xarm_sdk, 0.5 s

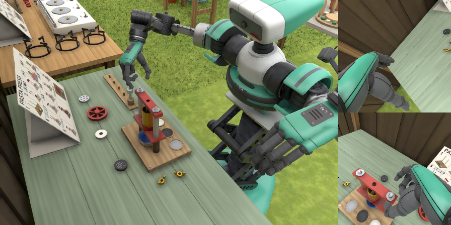R 510 -155 1039, -13 37 -92, 97 26 -4, 40, tips 18 12 119, 17 87 123, 5 48 98, -10 40 66, -21 39 60. L 459 398 1185, 0 0 -100, -95 30 0, 96, tips 15 12 123, 21 -106 124, 4 -106 125, -13 -107 122, -28 -104 102. Base. Camera 836 561 1592, -40 -63 -67, -86 51 3
right.set_servo_cartesian([510.2, -154.8, 1039.2, -177.8, -22.8, 104.1])
right.set_gripper_position(357)
right.move_thumb(17.8, 12.2, 119.5)
right.move_index(17.3, 86.8, 122.8)
right.move_middle(5.2, 48.0, 98.1)
right.move_ring(-9.7, 40.0, 65.8)
right.move_little(-21.5, 38.8, 59.5)
left.set_servo_cartesian([458.8, 397.8, 1185.3, -180.0, -0.1, -107.6])
left.set_gripper_position(850)
left.move_thumb(15.1, 12.0, 123.1)
left.move_index(21.1, -105.7, 124.2)
left.move_middle(4.0, -106.2, 125.3)
left.move_ring(-12.5, -106.9, 121.5)
left.move_little(-28.1, -104.4, 102.2)
base.move(0.0, 0.0, 0.0)

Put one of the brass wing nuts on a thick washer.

right.set_gripper_position(850)
right.move_thumb(15.5, -11.9, 123.2)
right.move_index(23.3, 104.9, 124.8)
right.move_middle(6.6, 106.0, 125.6)
right.move_ring(-9.8, 39.9, 65.7)
right.move_little(-21.3, 38.7, 59.6)
left.set_servo_cartesian([458.8, 397.8, 1185.2, -180.0, -0.1, -107.6])
base.move(-0.1, -0.1, 0.0)
